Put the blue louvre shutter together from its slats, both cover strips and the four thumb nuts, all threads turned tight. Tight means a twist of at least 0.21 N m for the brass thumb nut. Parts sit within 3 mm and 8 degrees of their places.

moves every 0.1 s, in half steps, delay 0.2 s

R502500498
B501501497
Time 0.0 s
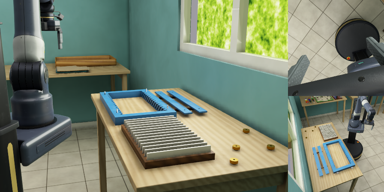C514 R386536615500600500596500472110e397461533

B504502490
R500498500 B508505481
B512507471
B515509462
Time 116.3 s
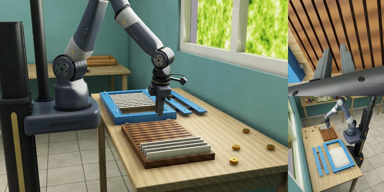C514 R516594538495599516527517405018e467472549

R525498404479500494500
R522500418488500495500
R517502436
R509502465
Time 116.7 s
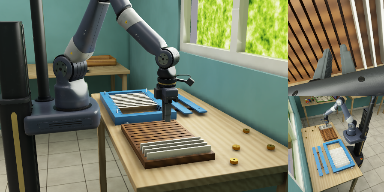C514 R521593518499600503528503404018e468474543

R503500490498500500500
hold
hold
hold
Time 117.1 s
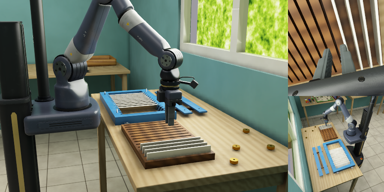C514 R523594510500600501528501404018e470477539

hold
R498500502
hold
R498498502
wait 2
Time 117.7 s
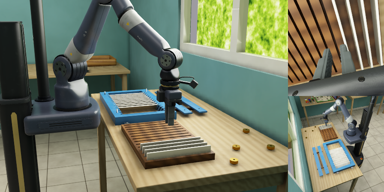C514 R523594510500600500528500404018e470477539

hold
R503520488
R506542475500498500500
R506554475
R505554484
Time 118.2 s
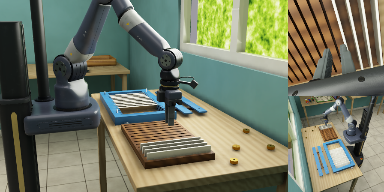C514 R523594510500600500528500404018e471477538

R501552492
R500546498
R498530502
R498512502
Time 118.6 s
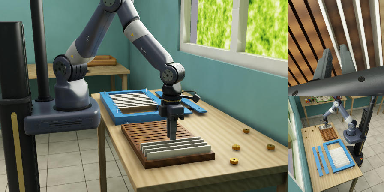C514 R525606505500600501528501404018e477484533

R498502500
hold
R500500500500500500482
hold
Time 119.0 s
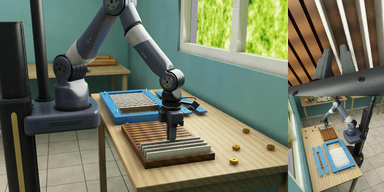C514 R525611505500600500528501404018e479487532

R498498502
hold
hold
hold
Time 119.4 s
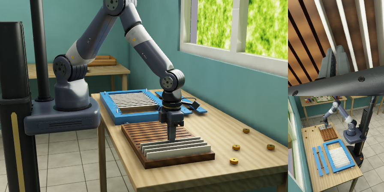C514 R525611505500600501528501404006e479487532

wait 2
R498492500
R498482500
R500466500
R498452504
R495438516
